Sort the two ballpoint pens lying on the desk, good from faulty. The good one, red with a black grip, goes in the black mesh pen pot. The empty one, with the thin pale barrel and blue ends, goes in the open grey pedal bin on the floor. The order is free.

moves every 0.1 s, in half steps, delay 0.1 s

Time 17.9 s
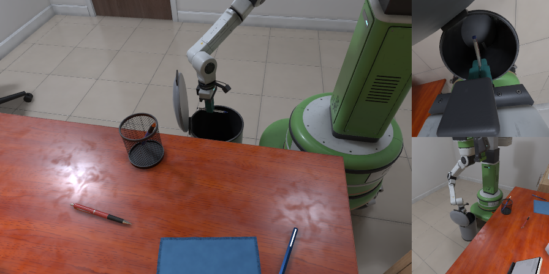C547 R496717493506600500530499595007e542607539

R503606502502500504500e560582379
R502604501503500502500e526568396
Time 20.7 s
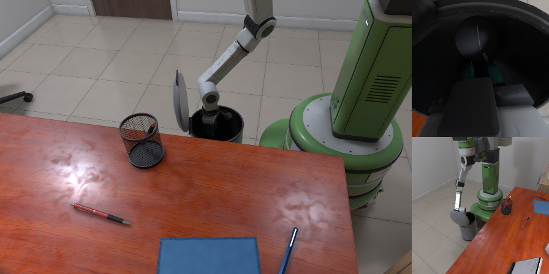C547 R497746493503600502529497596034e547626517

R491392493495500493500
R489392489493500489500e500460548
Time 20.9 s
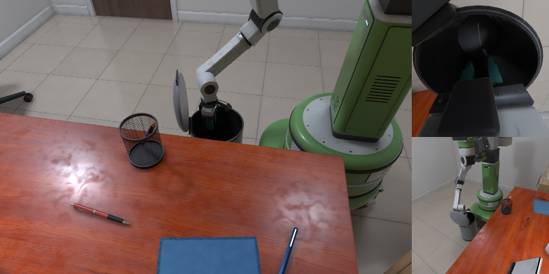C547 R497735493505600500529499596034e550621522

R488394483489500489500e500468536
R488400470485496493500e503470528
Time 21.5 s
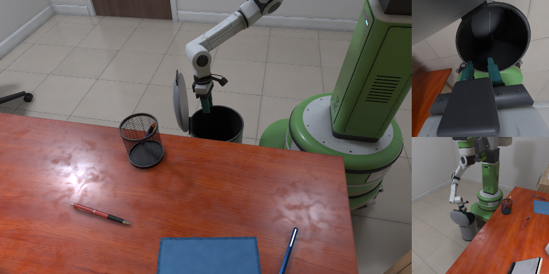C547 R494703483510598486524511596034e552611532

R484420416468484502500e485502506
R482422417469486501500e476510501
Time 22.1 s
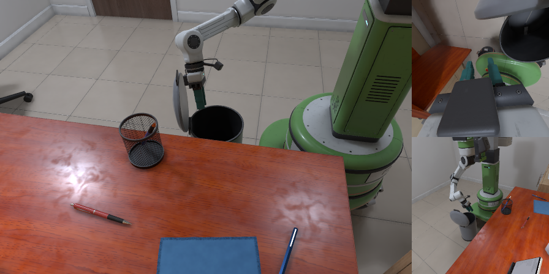C547 R489677457514589457509542590034e545613533

R467426423478488493500e434544468
R463426425479490491500e425546459
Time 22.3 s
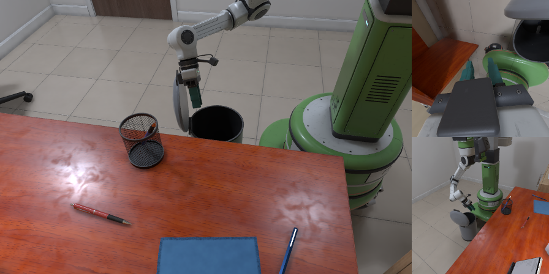C547 R485668448517585450506550587034e539618530

R458426427482492491500e420548450
R454428429486494489500e413548436
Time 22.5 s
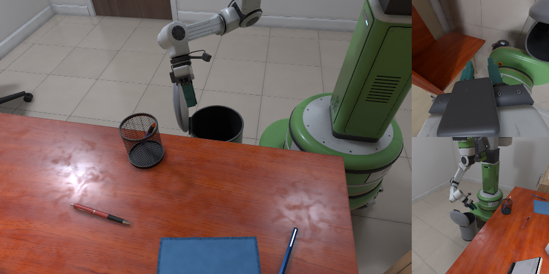C547 R481660440522580444504556583034e531622526

R452430429489494489500e410546427
R452436434491494488500e411538420
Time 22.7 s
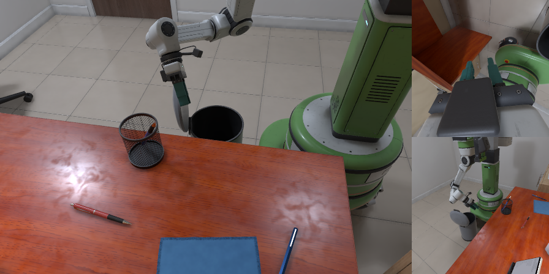C547 R477652432527576441505560580034e521628520

R453442440494496488500
R455446444499500489500
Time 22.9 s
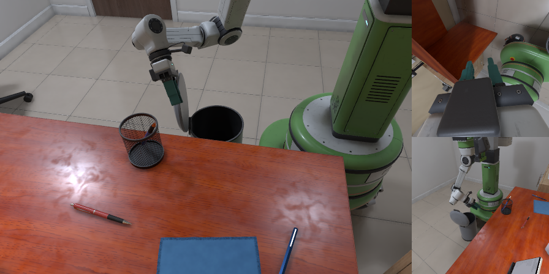C547 R471645425532573439505563578034e511632511

R457452448501500488500e399482476
R457454451503500490500e381454508
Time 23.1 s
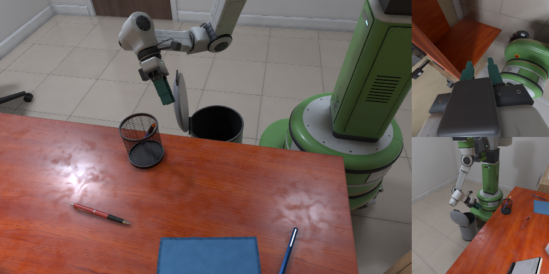C547 R466639419536571439508563577034e502633504

R448452446507502491500e368436506
R440448437511504489500e368434480
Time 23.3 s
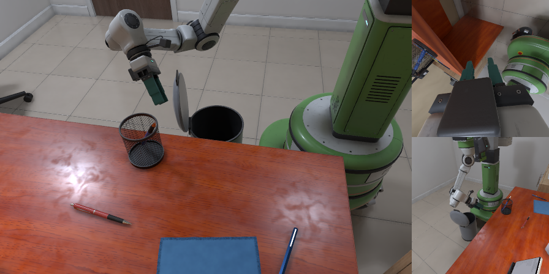C547 R462634414540570440510561578034e489629504

R438448431514506488500
R438452426517508491500
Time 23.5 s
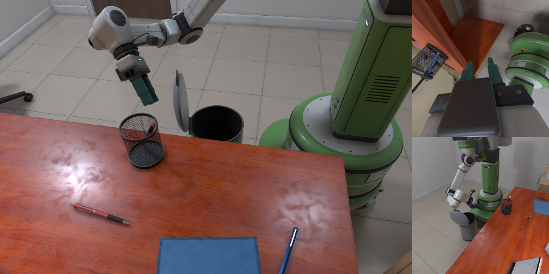C547 R456629407542571443513557581034e474621502

R441456423522510495500
R442460419525510497500
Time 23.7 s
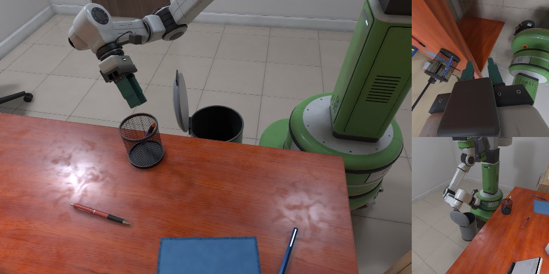C547 R450624399544573447518551584034e462614496

R446466414527512501500
R451470410528512504500
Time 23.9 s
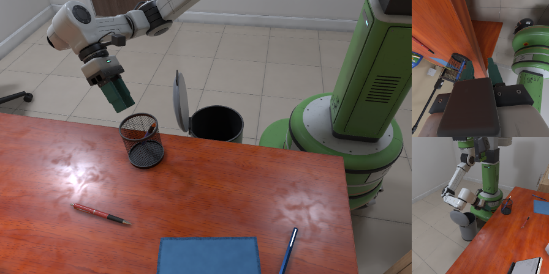C547 R444619390544577453521542588034e451605487

R458476408529512508500
R463482405530512513500
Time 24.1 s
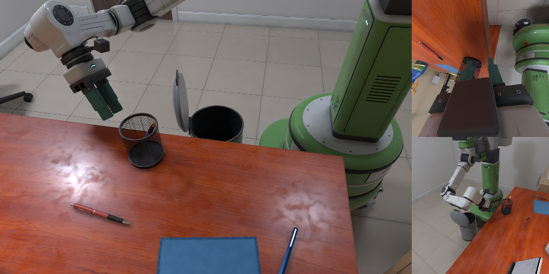C547 R439616381542581460524533591034e443596477

R468490401531512519500
R474494401530510521500
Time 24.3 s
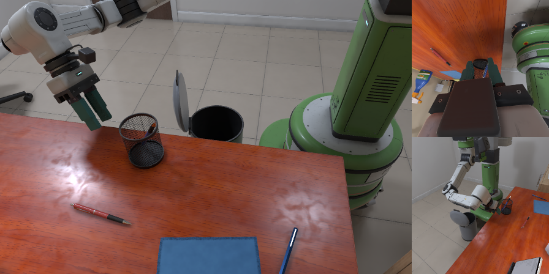C547 R436614370538587468527523594034e438586465

R481500398527510524500e503428367
R485506399526508528500e520436368
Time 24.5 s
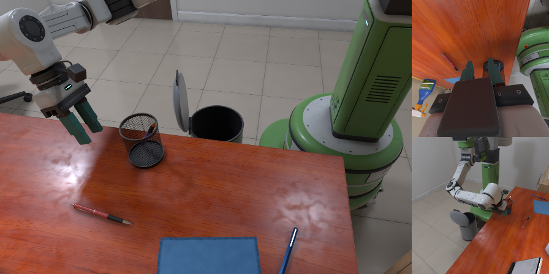C547 R433613359531592477529514595034e436577451

R490512400525506530500
R491518404522506530500
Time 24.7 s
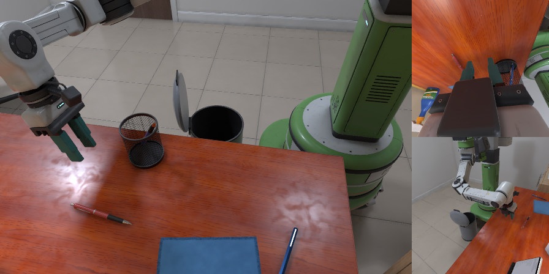C547 R433614348522596486530507595034e438571436

R494526417518504529500
R496532433511502524500
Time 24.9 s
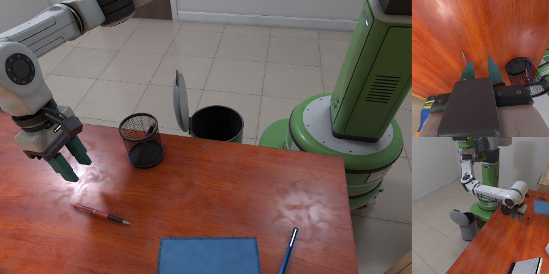C547 R433616338513599494532502595034e444565422

R495528458506502518500
R493520477
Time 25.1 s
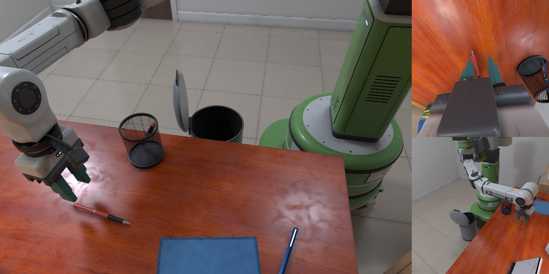C547 R433620330505600499532500595034e450563411

R492510491501500506500
hold
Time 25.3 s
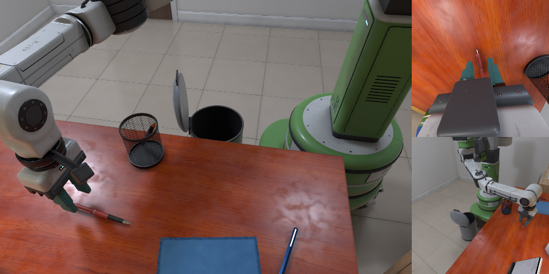C547 R433622327501600500533500595034e454562407

hold
R497498500
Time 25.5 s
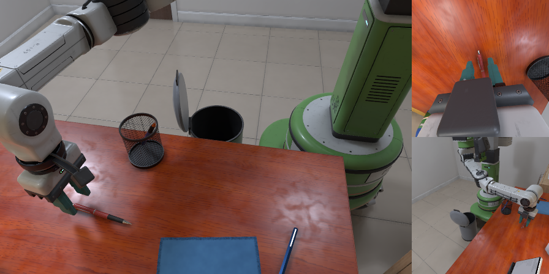C547 R433623327501600500532500595034e454562407

hold
hold
R497506500
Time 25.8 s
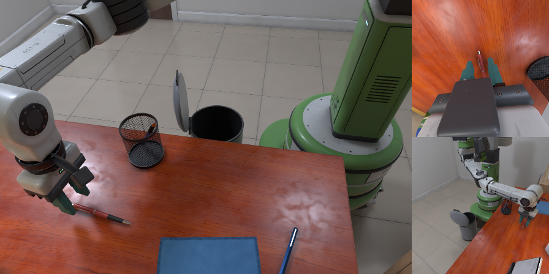C547 R433623327500600500532500595034e454562407

R497514500499502502500
R500522500
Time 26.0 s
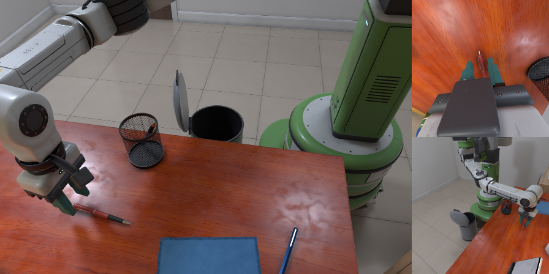C547 R432624327500600500532500595034e454562407

R500526500
R500524500
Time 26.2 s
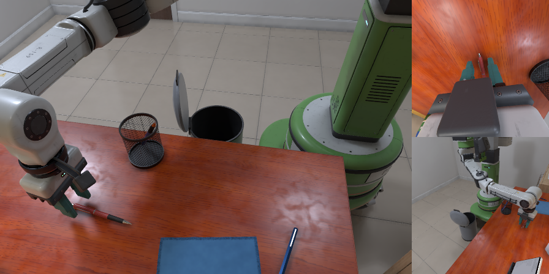C547 R432626327500600500533501594034e454564407

R500518500
hold
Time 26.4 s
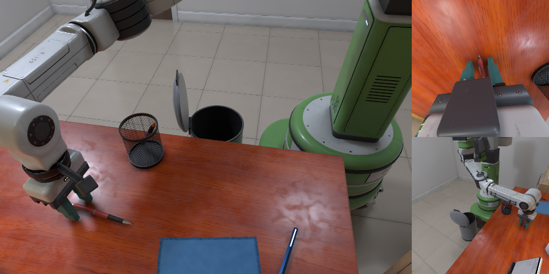C547 R432629327500600500533500594034e455565407

hold
R499500502500500500466
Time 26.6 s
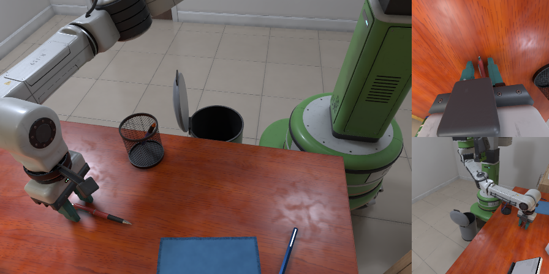C547 R432629327500600500533501594034e455565407

hold
hold
hold
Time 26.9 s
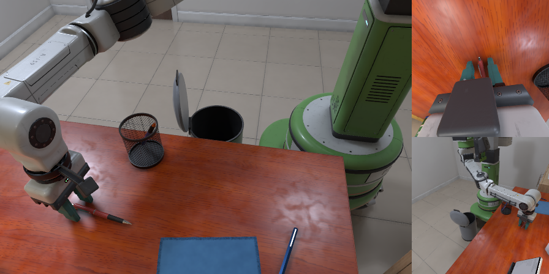C547 R432629327500600500533500594028e455565407

hold
R501500498
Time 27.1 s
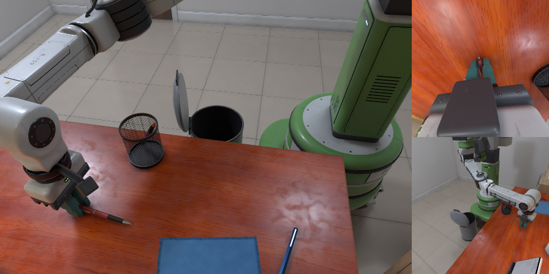C547 R432629327500600500533500594012e455565407

hold
hold
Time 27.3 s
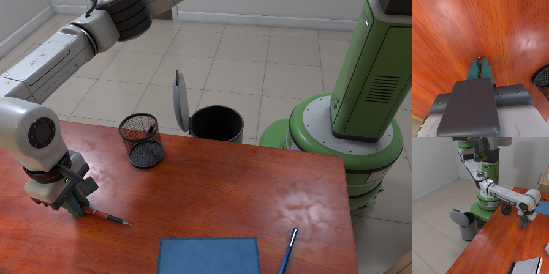C547 R432629327500600500533500594011e455565407

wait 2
R502488501499498502500
R502474501498496503500
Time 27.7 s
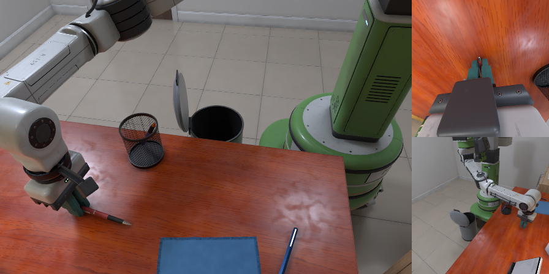C547 R432629327500600500533500594011e455565407

R502452504497492508500
R503436505494488511500
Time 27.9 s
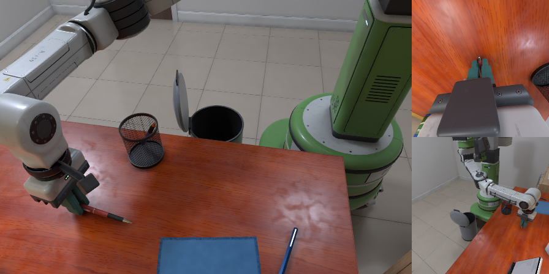C547 R432627327498600499532502595011e453565408

R507434508490480515500
R508442509487476520500
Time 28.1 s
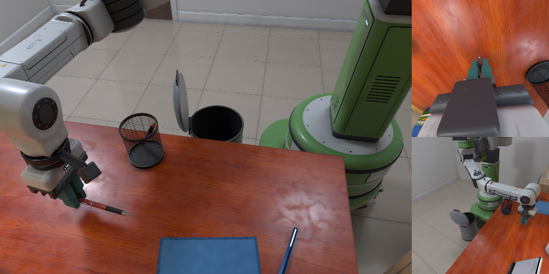C547 R433620328494600496527505596011e450562411

R510442510485474522500
R511438511485472522500e470482548
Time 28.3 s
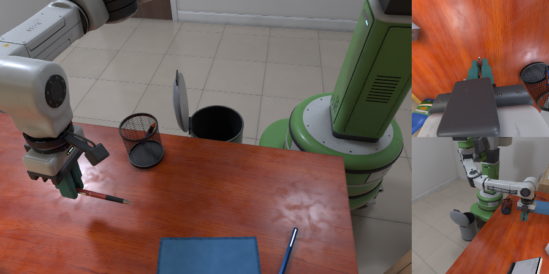C547 R434614329487599491518512598011e446559417

R514434514485472522500
R514436514485472522500
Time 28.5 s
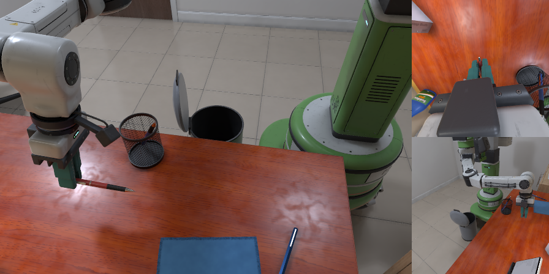C547 R435607330480597483506518598011e443557422

R514434511487474523500
R514436511488474521500
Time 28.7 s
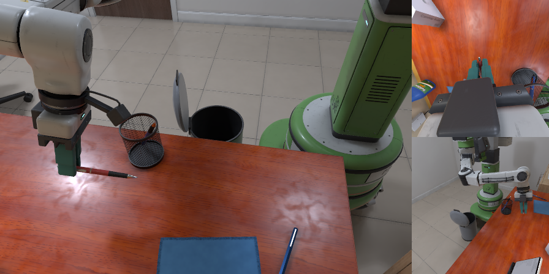C547 R436600331475594475494524597011e440554427

R516440512487472520500
R516444512485472522500
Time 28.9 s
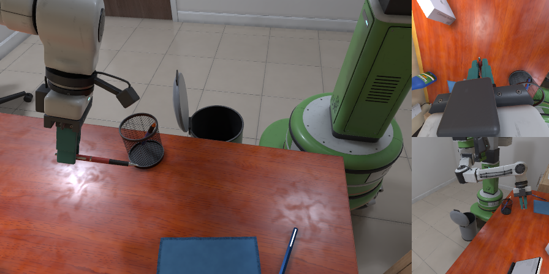C547 R438593332469590469483527595011e438550431

R516448512485474522500
R516452512485474522500
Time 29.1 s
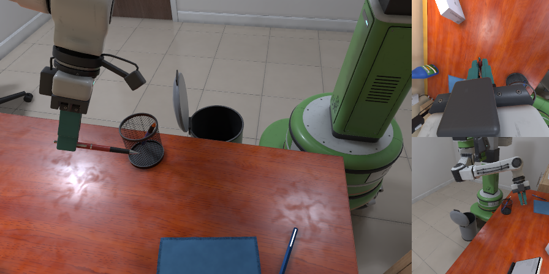C547 R440587334466585460471531591011e436548436

R517456511485472522500e489490540
R519462512487472523500e489496543
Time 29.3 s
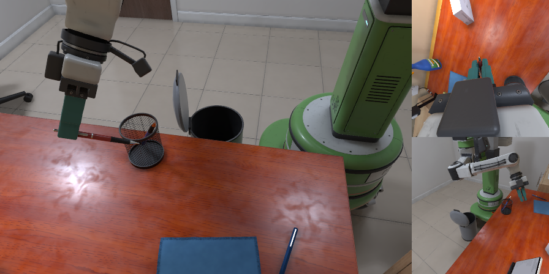C547 R441582335464580452459533585011e435545441

R519466512487474523500
R519468512485474522500
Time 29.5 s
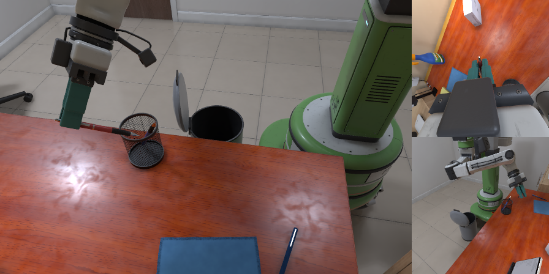C547 R443578337463574444448533579011e434545445

R520474513485472522500
R520480513485472522500
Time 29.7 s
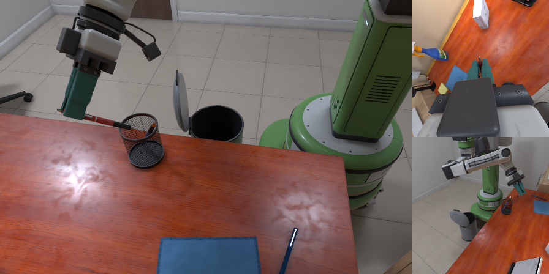C547 R445574338462568437438532571011e433544449

R520486513485472522500
R520490513485474522500
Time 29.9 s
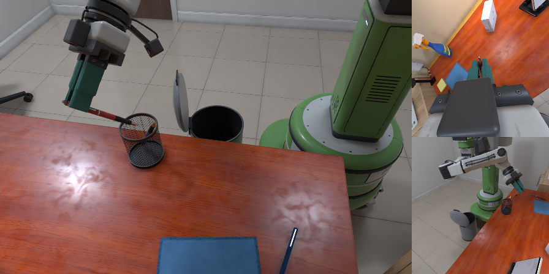C547 R447572339464561429428530563011e432545455

R520492513485474522500
R519494512484472523500
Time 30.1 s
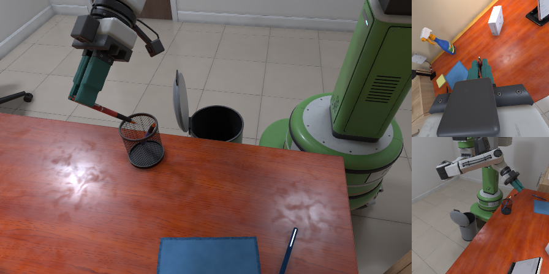C547 R449571341467554423420527554011e431546460

R517496511484472523500
R517498511485474522500
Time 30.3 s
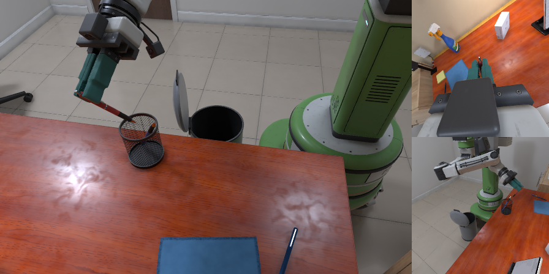C547 R451570342471547417413523544011e431548465

R514500508488476519500
R511500506489478517500
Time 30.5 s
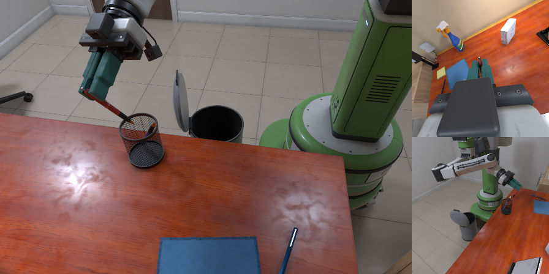C547 R453570343475540412407517534011e431550469

R509500505493484512500
R506500502497492508500
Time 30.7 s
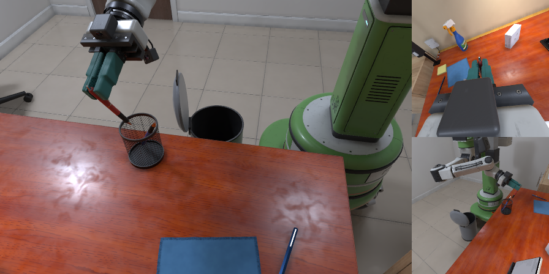C547 R455570344481535408404512525011e431551473

R503498500498496503500
hold
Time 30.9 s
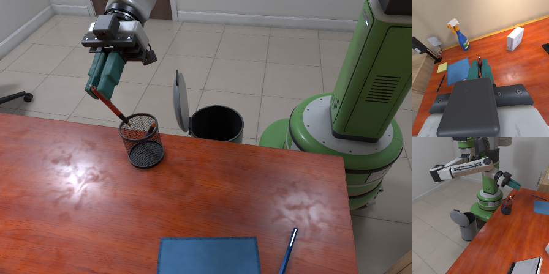C547 R455570344483533407403510522011e431551474

hold
hold
